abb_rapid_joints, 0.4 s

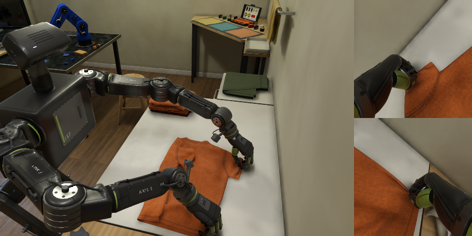R joints 90 29 -104 78 58 -56 66, 637 -147 15, 0 0 -100, 100 -5 0, 0, tips 16 44 121, 21 59 125, 4 58 124, -13 55 122, -28 57 109. L joints 84 16 -95 39 85 -45 11, 723 154 16, -1 0 -100, -97 25 1, 0, tips 16 -45 121, 21 -59 125, 3 -56 124, -13 -53 122, -28 -56 110. Torso joints 328. Base. Camera 684 -657 776, -22 80 -56, 97 26 -2
T_ROB_R: MoveAbsJ [90.0,29.2,-104.2,78.5,58.1,-56.5,66.2], vmax, fine, tool0;
T_ROB_R: g_MoveTo 0.0;
T_ROB_R: Set_thumb [16.5,44.0,121.0];
T_ROB_R: Set_index [21.3,58.5,124.8];
T_ROB_R: Set_middle [3.6,57.5,123.8];
T_ROB_R: Set_ring [-12.8,54.8,121.6];
T_ROB_R: Set_little [-27.7,56.7,109.3];
T_ROB_L: MoveAbsJ [84.4,16.3,-94.7,38.7,85.3,-45.5,10.9], vmax, fine, tool0;
T_ROB_L: g_MoveTo 0.0;
T_ROB_L: Set_thumb [16.3,-45.4,121.1];
T_ROB_L: Set_index [20.6,-59.0,125.3];
T_ROB_L: Set_middle [3.4,-56.0,124.3];
T_ROB_L: Set_ring [-12.8,-53.4,121.6];
T_ROB_L: Set_little [-27.9,-55.5,109.7];
Set_torso [328.1];
Set_base [0.0,0.0,0.0];

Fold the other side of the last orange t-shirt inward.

T_ROB_R: MoveAbsJ [91.8,30.5,-103.8,81.2,58.8,-58.4,66.4], vmax, fine, tool0;
T_ROB_R: Set_thumb [17.5,57.0,116.0];
T_ROB_R: Set_index [20.3,46.5,120.8];
T_ROB_R: Set_middle [4.6,53.4,122.8];
T_ROB_R: Set_ring [-12.8,54.3,121.6];
T_ROB_R: Set_little [-27.7,55.9,109.3];
T_ROB_L: MoveAbsJ [90.2,21.4,-100.0,50.6,84.6,-47.7,20.9], vmax, fine, tool0;
T_ROB_L: Set_thumb [17.3,-58.3,115.2];
T_ROB_L: Set_index [20.6,-45.8,120.3];
T_ROB_L: Set_middle [3.8,-51.7,122.2];
T_ROB_L: Set_ring [-12.8,-52.0,121.7];
T_ROB_L: Set_little [-27.9,-54.5,109.7];
Set_torso [324.4];
Set_base [0.1,0.0,0.0];
